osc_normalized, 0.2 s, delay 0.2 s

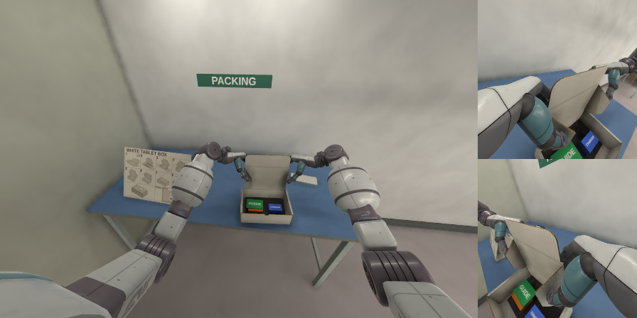R 810 -30 990, -40 50 -77, 79 61 -2, 60, tips 21 18 154, 30 98 154, 6 98 155. L 767 151 997, -15 -66 -74, -98 17 5, 49, tips 19 -16 153, 30 -86 154, 6 -85 154. Base. Head 17 36. Camera 130 25 1552, 78 23 -58, 29 -96 0

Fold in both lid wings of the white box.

[0.000, 0.000, 0.000, 0.000, 0.000, 0.000, 0.03, 0.000, 0.000, 0.000, 0.000, 0.000, 0.000, 0.000, 0.000, 0.000, 0.009, -0.001, 0.000, -0.022, 0.000, 0.043, 0.35, 0.000, -0.057, -0.001, -0.003, 0.014, -0.003, 0.000, 0.000, 0.000, 0.000, 0.000, 0.000, 0.000, 0.000]
